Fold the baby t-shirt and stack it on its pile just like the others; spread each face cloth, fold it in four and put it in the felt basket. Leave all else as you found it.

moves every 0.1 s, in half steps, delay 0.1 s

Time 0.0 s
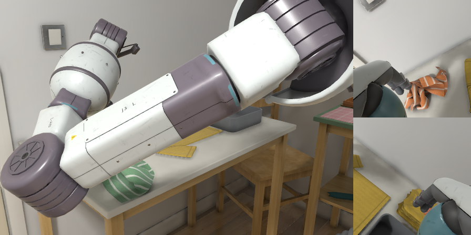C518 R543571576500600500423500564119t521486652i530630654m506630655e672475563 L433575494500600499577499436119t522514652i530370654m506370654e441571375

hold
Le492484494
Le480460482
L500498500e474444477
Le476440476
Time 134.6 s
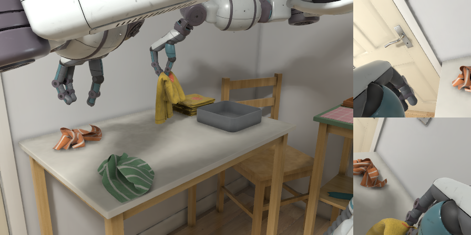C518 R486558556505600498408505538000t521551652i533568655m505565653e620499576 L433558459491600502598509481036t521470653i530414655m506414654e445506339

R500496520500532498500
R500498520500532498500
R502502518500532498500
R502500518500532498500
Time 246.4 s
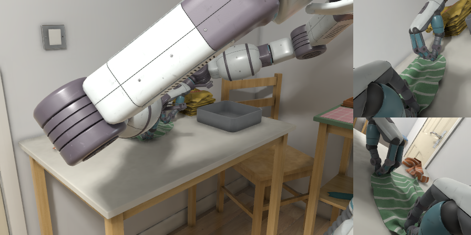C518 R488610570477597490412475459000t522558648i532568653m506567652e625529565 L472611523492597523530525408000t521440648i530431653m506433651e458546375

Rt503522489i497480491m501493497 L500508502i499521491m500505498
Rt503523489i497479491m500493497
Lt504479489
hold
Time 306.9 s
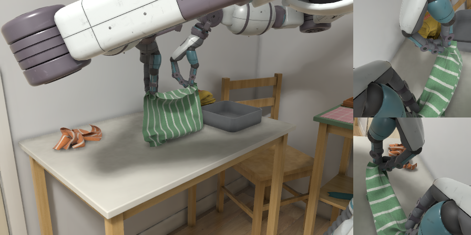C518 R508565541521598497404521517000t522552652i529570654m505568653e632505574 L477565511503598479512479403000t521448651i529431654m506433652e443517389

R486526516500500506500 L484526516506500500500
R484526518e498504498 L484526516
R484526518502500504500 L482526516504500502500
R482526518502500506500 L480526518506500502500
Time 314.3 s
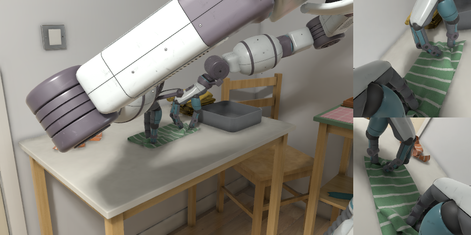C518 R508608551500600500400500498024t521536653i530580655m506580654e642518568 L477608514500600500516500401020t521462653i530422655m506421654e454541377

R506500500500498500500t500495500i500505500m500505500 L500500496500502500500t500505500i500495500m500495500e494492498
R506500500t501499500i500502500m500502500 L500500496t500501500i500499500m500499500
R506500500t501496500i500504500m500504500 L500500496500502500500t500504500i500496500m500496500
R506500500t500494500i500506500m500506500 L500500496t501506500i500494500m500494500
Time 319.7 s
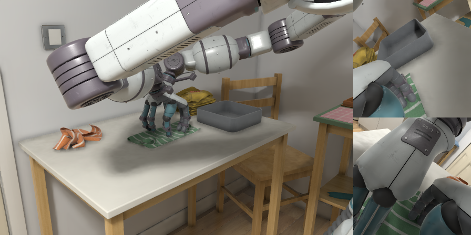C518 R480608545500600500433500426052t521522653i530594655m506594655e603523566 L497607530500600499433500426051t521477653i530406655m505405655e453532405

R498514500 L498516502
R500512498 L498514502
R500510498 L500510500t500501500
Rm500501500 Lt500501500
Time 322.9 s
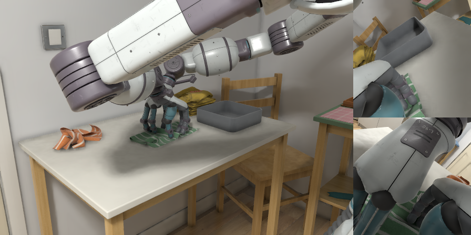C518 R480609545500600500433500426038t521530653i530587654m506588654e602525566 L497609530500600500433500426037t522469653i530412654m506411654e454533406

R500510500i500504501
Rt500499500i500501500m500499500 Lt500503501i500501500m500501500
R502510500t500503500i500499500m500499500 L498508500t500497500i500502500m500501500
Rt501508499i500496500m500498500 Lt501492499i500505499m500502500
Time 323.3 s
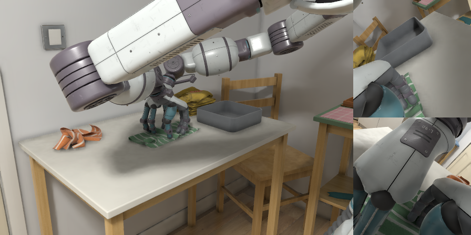C518 R480609544500600500433500426042t521527653i530590654m506589654e602525566 L497609530500600500433500426041t521473653i530412655m506411654e454533406

Rt501512498i500493499m500497499 L498510500t501488498i500507498m500503499
Rt501516497i500491498m500495499 Lt501487497i500508498m500504499
R502508502t501513497i500491498m500495499 Lt501488498i500507499m500504499
Rm500496499 Lt501491498i500506499m500503499
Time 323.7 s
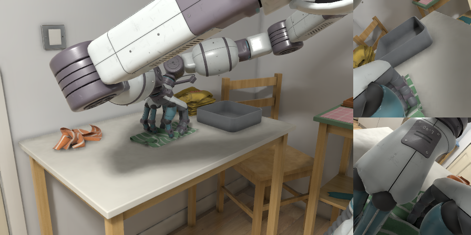C518 R480609544500600500433500426021t522542651i530581653m506584653e602525566 L497610530500600500433500426023t522460651i530420653m506415653e454533406

Rt500505499i500496500m500497500 Lt500493499m500503500
R500508500t500500501i500499501 Lt500497500i500503500
Rt499497502i500501501 L500506498t499501501i500500501
Rt499495502 L500508498t499504502i500499501
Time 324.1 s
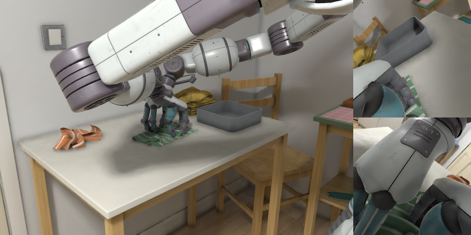C518 R480609545500600499433499426015t522544651i530577653m506581653e602525565 L497610530500600500433500426014t522455650i529423653m506418653e454534406

R502510500m500499501 Lt499505502m500501501
Rt500495501i500503501 L498510498t500506502i500498501
Rm500500501
hold
Rt500495501i500503501 Lt500506502i500497501
Rt499494502i500504501m500502501 L498510498t499509502i500495501m500499501
Rt499492502m500503501 Lt499510502i500494501
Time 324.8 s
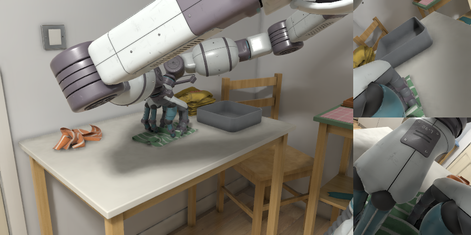C518 R480609545500600500433499426019t522540652i530579653m506580654e602525565 L497609530500600500433500426017t522458652i529422654m506419654e454534406

Ri500504501 Lt500510502m500498501
Rt500492501i500504501 L498510498t500510502i501496501
R500510500t500494501i500502501m499501500 Lt500508502i501498501m499500500
Rt500494501m499500500 L496510500i501499501m500501500
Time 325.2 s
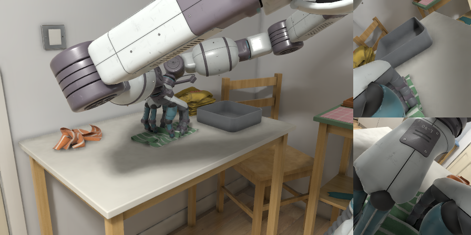C518 R480609544500600500433500426026t521536653i530581654m506582654e602525566 L498609530500600500433500426025t521463653i530418654m506418655e454533406

Rt500498501 Lt500503501i500501500m500502500
R502510502t500501500i500501500 L496508498t500499500i500502500
Rt501507499i500496499m501498500 Lt501492498i499505498m500503499
Rt501513497i500492498m501496499 Lt501487497i499509498m500504499
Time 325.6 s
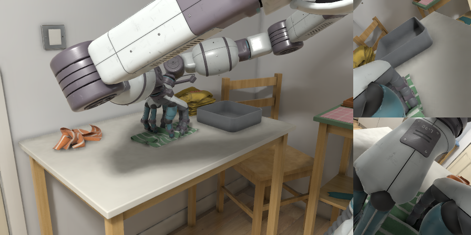C518 R480609545500600500433500426024t521537653i530581654m505581654e602525566 L497609530500600500433500426022t521462653i530420654m506420654e454533406

R500508500t501515496i500490497m501495498 L498510500t501486496m500504498
Rm500496499 Lt501489497i500506498
Rt501506498i500496499 Li500504499m500503499
R502506500m500498500 Lt500498500i500502500m500502500
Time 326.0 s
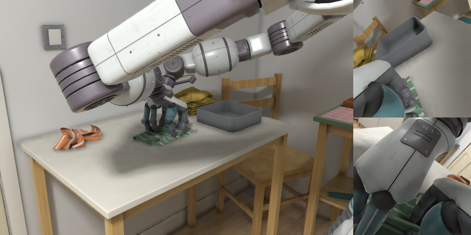C518 R480610545500600500433500426004t522550649i530572652m506576652e602525566 L497610530500600500433500426004t522450650i529427652m506424652e454534406

R502508500t500503500i500497500 L500506498t500499500
Rt500502500i500498500 L500508498t500501501i500501500m500500501
R500510500t500501501 Lt500502501i500500501
Rt500498501i500500501m500500501 L498510498t500504502i500499501m500499501
Rt500499501
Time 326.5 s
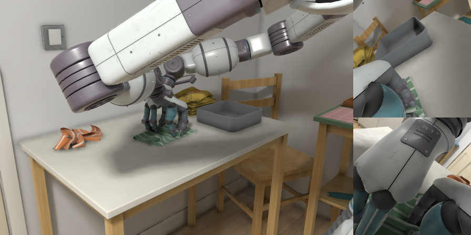C518 R480610544500600500433499426003t523549651i530571653m506575653e602525565 L497610530500600500433500426005t522452651i529428653m506425653e454534406

Ri500499501m500499501
Rt500501500i500499500 Lt500502501m500500501
Rt500503499i500497499m500498500 Lt500499500i501500500m500501500
R502510502t500505499i500496499m500497500 L498510498t500498500i500502500m500502500
Rt500508498i500495499 Lt501493498i500505499m500503499
Ri500494499m500498500 L498508500t501491497i500507498m500504499
R502508500t500509497i500493498m500498499 Lt501490497i500507498m500504499
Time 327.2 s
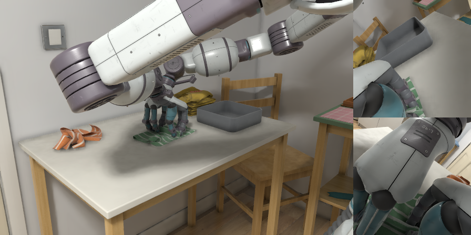C518 R480609544500600500433499426001t523550651i530570653m506571653e602525565 L497610530500600500433500426001t522450651i530429653m506428653e454534406

Rm500497499
Ri500493498 L498508498i500507498
Lt501490497i500508498m500502500
Rt501510497
Ri500493498
Lt501489496i500509497m500503499
Ri500492498m500498500
hold
Rt500511496
Ri499492497m500497499
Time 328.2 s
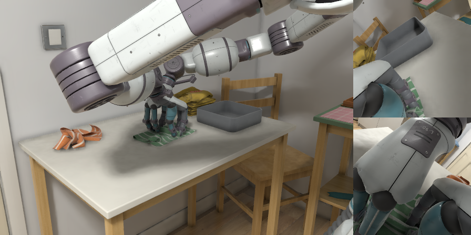C518 R480609544500600499433499426000t522549652i529569654m506569653e602525565 L497609530500600500433500426000t522450651i530429654m506431653e454534406

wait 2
L500506498
R500506502 L500504498
R500500502 L498498498
R500494502 L498492500
R500488500i500491497 L500486500
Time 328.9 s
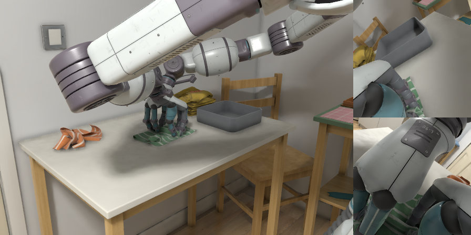C518 R480609545500600500433500426000t522549652i529570654m506569653e603525566 L497609530500600500433500426000t522450651i530429654m506431653e453533405

R500482500 L502482500
R500480500 L502482498
R500480500 L502480500
R500480500 L500480500
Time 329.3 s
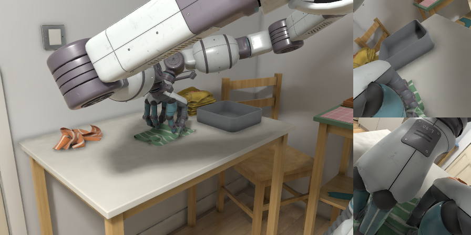C518 R480604544500600500433500426000t522549652i530570654m506569653e603523567 L497604530500600500433500426000t522450651i530429654m506431653e452532405

R502478502 L500478500
R502474502 L502474500
R504472500 L504470500
R504470500 L504468502
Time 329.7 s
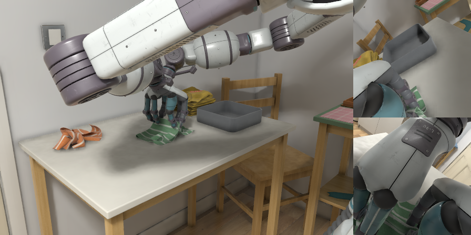C518 R481599545500600500433500426000t522549652i530570654m506569653e605520568 L497598530500600500433500426000t522450651i530429654m506431653e451529405

R504466502e506480510 L506468502
R506464504e506476510 L506464502e490480504
R506462504 L506462502e490478504
R506462502 L506460502e492480504
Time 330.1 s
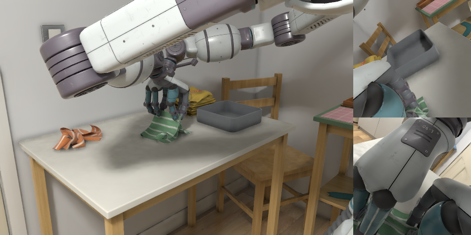C518 R482591545500600500433500426000t522549652i530570654m506569653e606516570 L498590531500600500433500426000t522450651i530429654m506431653e449525406

R508462504 L508464502e494484504
R508462506 L508460504e494484506
R508464504 L508462504e494484506
R510468504 L508468502e494486506
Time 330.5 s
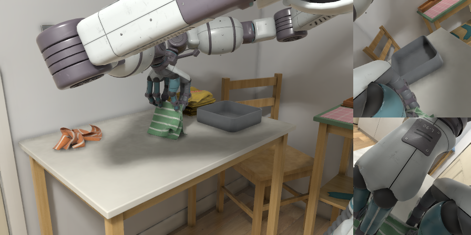C518 R484583546500600500433500426000t522549652i530570654m506569653e609512571 L500582531500600500433500426000t522450651i530429654m506431653e448522407

R510466506 L510468504e496486506
R510470506 L510470504e496486508
R512476506 L512474504
R516480504 L516480504
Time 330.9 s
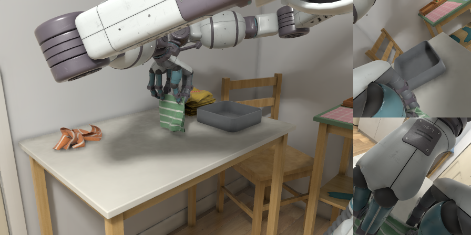C518 R486576547500600500433500426000t522549652i530570654m506569653e612509573 L502576532500600500433500426000t522450651i530429654m506431653e447519409

R520478506 L520478506500502500500
R528478507500502500500 L528478505
R538480509 L536480505500504500500
R544480507500502500500 L544480505
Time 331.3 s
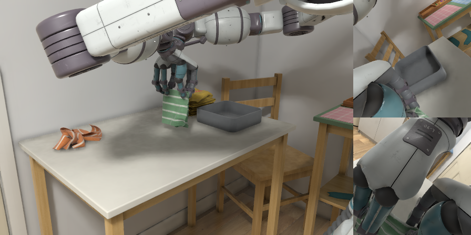C518 R492571549500600500432500426000t522549652i530570654m506569653e618507574 L508571533500600500432500427000t522450651i530429654m506431653e447518412

R550482509500504498500 L548480505500504500500
R552482509500504498500 L550482505
R550482507500504500500 L550482505500504500500
R548484507500504500500e552478501 L548484503500504500500
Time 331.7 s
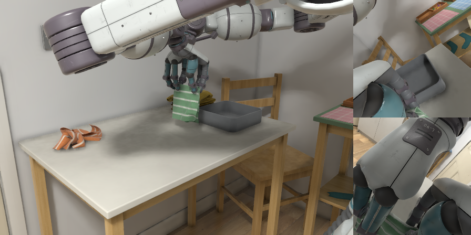C518 R502567550500600500430500428000t522549652i530570654m506569653e629504574 L518567534500600500430500429000t522450651i530429654m506431653e449517417

R548488507500504498500 L546486503500504500500
R542490507500504498500 L540488503500504498500
R534492505 L534492501
R524494504500502500500 L524494502500502500500
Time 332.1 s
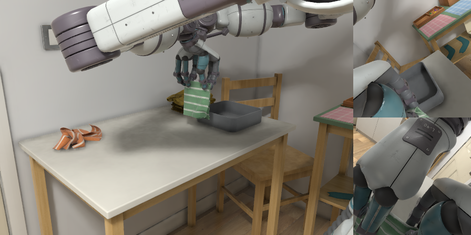C518 R512565552501600501428501430000t523549652i530570654m506568653e639500574 L527565535500600500428500431000t522450651i530429654m506431653e451517421

R514496502 L516494502
R506500502
hold
hold
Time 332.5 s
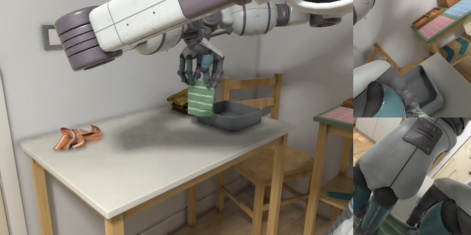C518 R514564552501600501428501431000t523549652i530570654m506568653e641500574 L529564535500600500428500431000t522450651i530429654m506431653e451516423

hold
hold
L502500500
R500500500 Le498494502
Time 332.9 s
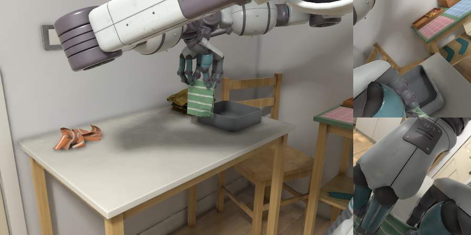C518 R514564552501600501428501431000t523549652i530570654m506568653e641500574 L529564535500600500428500431000t522450651i530429654m506431653e451516423

hold
hold
hold
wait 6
R502502504 L502502502
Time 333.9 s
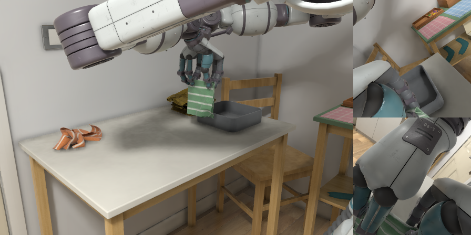C518 R514564552501600501428501431000t523549652i530570654m506568653e641500574 L529564535500600500428500431000t522450651i530429654m506431653e451516423

R506504506 L506504506
R512508512 L512508512
R516510518 L518510518
R522512522 L522514522
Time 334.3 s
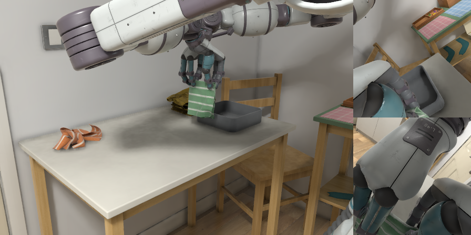C518 R516566554501600501428501431000t522549652i530570654m506568653e643500574 L531565538500600500428500431000t522450651i530429654m506431653e453517425

R524514524 L526516525
R526518525 L529518527
R529518527 L529518527
R531518529 L529518527
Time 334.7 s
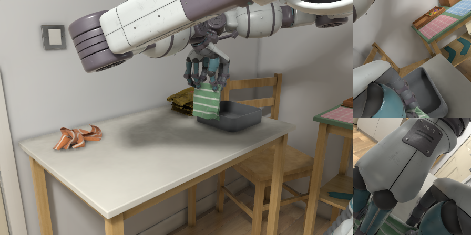C518 R522569559501600501428501431000t522549652i530570654m506568653e648500573 L537569543500600500428500431000t522450651i530429654m506431653e457519432

R529516527 L529518527500500500500
R526516525e520492498 L529516527e521504532
R524514524 L526514525e519502528
R522514522 L522512524e518504524
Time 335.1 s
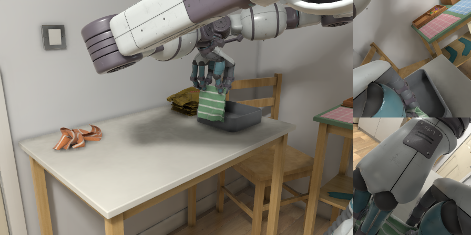C518 R527572565500600501428501431000t522549652i530570654m506568653e652499572 L543572549500600499428499431000t522450651i530429654m506431653e462520438

R522514520 L520514520e518508520
R520514520 L520514520e516508520
R520512522 L522512520e516506520
R520514520 L520514520
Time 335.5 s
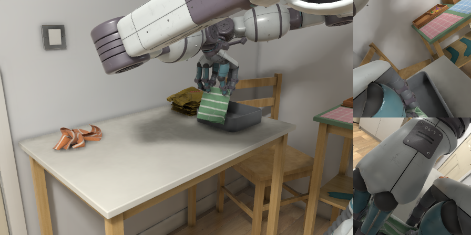C518 R532576569501600501428501431000t522549652i530570654m506568653e655499571 L547576553500600499428499431000t522450651i530429654m506432653e466522443

R520512520 L520512520
R520512518 L520512518
R520512520 L520510518
R520512520 L520510518
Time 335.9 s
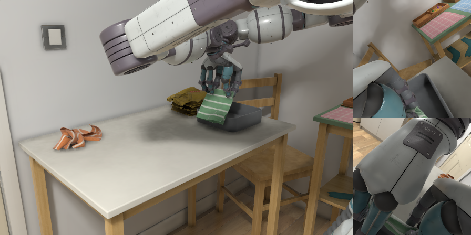C518 R536578573501600501428501431000t522549652i530570654m506568653e658498570 L551578558500600499428499431000t522450651i530429654m506432653e470523447

R520514520 L518514520
R518512518 L520514520
R518512520 L520514520
R520512520 L520512518
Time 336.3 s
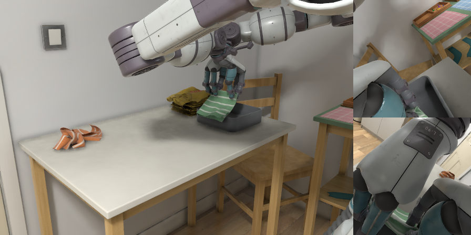C518 R540581577501600501428501431000t522549652i530570654m506568653e660498570 L555581562500600499428499431000t522450651i530429654m506432653e474525451

R520514520 L522512518
R520512520 L520512520
R520512520 L522512520
R520512520 L520512520e518498518
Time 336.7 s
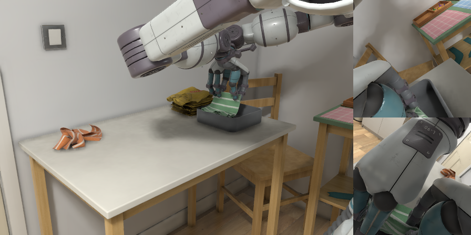C518 R545583582501600501428501431000t522549652i530570654m506568653e662498569 L560583566500600499428499431000t522450651i530429654m506432653e479526455

R520514518 L520512518
R518512518 L516512518
R516514516 L516514516
R514514514 L514512514
